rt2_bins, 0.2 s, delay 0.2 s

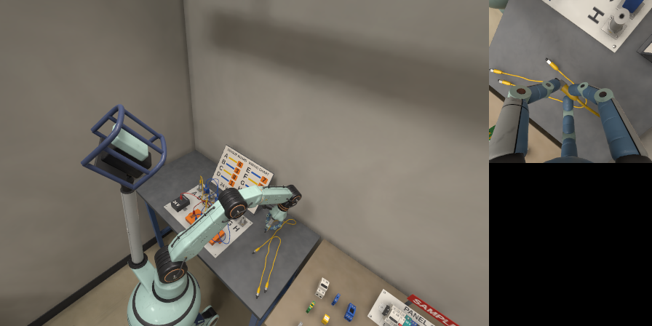R 482 -159 134, -33 17 -93, 94 11 -31, 18, tips 0 -27 146, 7 1 144, -16 4 147. Base. Camera -209 -497 1191, 60 48 -64, 67 -74 7

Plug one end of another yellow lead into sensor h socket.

0 134 154 131 149 88 152 251 128 128 128 128 128 128 128 128 128 128 128 128
